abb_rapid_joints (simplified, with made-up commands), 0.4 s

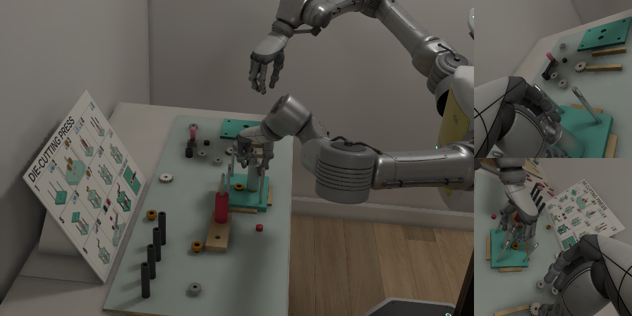R joints 93 81 -73 121 102 -54 13, 595 -207 232, 1 0 -100, 64 77 0, 29, tips 15 28 135, 25 73 136, 7 74 135, -11 44 71. L joints 90 53 -88 122 57 -52 63, 606 14 100, 1 -1 -100, -77 64 -1, 37, tips 14 -24 134, 25 -77 135, 7 -77 135, -11 -45 66. Torso joints 589. Base. Camera 561 1412 958, 6 -86 -51, -99 -10 5
T_ROB_R: MoveAbsJ [92.8,80.7,-73.2,121.2,102.0,-54.2,12.6], v10, fine, tool0;
T_ROB_R: g_MoveTo 29.3;
T_ROB_R: Set_thumb [14.8,28.2,134.6];
T_ROB_R: Set_index [25.5,73.4,135.8];
T_ROB_R: Set_middle [7.0,73.9,135.2];
T_ROB_R: Set_ring [-10.9,43.7,71.3];
T_ROB_L: MoveAbsJ [90.0,52.8,-88.2,122.2,57.2,-51.8,62.9], v10, fine, tool0;
T_ROB_L: g_MoveTo 37.2;
T_ROB_L: Set_thumb [14.2,-23.7,133.9];
T_ROB_L: Set_index [25.4,-76.8,135.2];
T_ROB_L: Set_middle [7.2,-77.3,135.2];
T_ROB_L: Set_ring [-11.0,-44.9,66.4];
Set_torso [588.8];
Set_base [0.0,0.0,0.0];

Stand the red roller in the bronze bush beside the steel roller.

T_ROB_R: g_MoveTo 29.4;
T_ROB_R: Set_thumb [14.3,28.1,134.6];
T_ROB_R: Set_middle [7.0,73.3,135.1];
T_ROB_R: Set_ring [-10.9,43.7,71.4];
T_ROB_L: MoveAbsJ [90.8,53.1,-88.2,122.2,58.0,-51.7,62.7], v20, fine, tool0;
T_ROB_L: g_MoveTo 35.8;
T_ROB_L: Set_thumb [14.2,-24.9,133.9];
T_ROB_L: Set_index [26.0,-77.0,135.2];
T_ROB_L: Set_middle [7.2,-77.3,135.1];
T_ROB_L: Set_ring [-11.0,-43.7,71.5];
Set_base [-0.2,-0.2,0.0];
